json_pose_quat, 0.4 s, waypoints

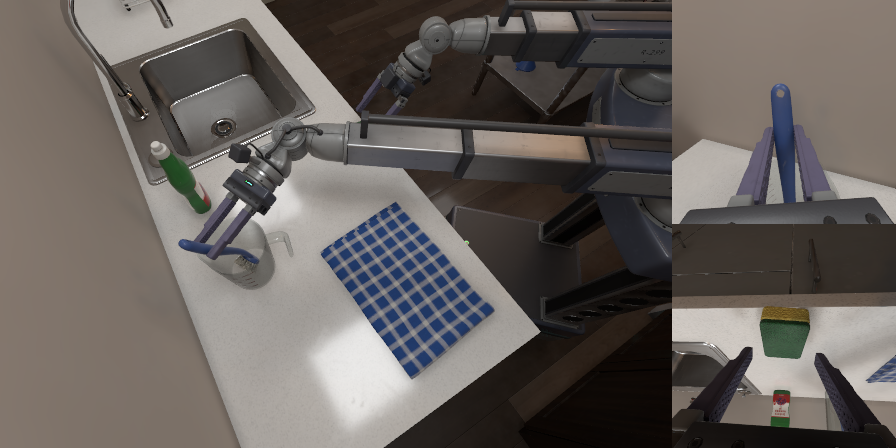R 691 18 977, 49 37 -79, -60 80 0, 80. L 879 493 1117, 37 91 -20, 93 -38 0, 24. Camera 604 637 1623, 13 -42 -90, -97 -25 -2
{"right": {"position": [0.691, 0.018, 0.977], "rotation": [0.309, -0.301, 0.897, 0.103], "gripper": 0.080}, "left": {"position": [0.879, 0.493, 1.117], "rotation": [0.353, -0.643, -0.432, -0.524], "gripper": 0.024}}

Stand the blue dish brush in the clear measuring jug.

{"right": {"rotation": [0.309, -0.300, 0.896, 0.103]}, "left": {"position": [0.883, 0.504, 1.099], "rotation": [0.336, -0.664, -0.445, -0.498], "gripper": 0.019}}
